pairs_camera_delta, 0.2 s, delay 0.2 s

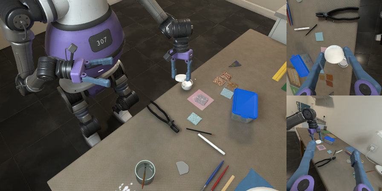R -123 -85 718, 100 4 6, 1 77 -64, 100. L 170 -88 909, 10 85 52, -81 -23 53, 52. Camera 797, 0 -63 -78

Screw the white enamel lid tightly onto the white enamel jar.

R: position x=+0 y=+0 z=+0 rotation rx=+0.0 ry=+0.0 rz=+0.1 | L: position x=+60 y=-45 z=+64 rotation rx=+0.4 ry=-6.0 rz=+7.1 grip=-17
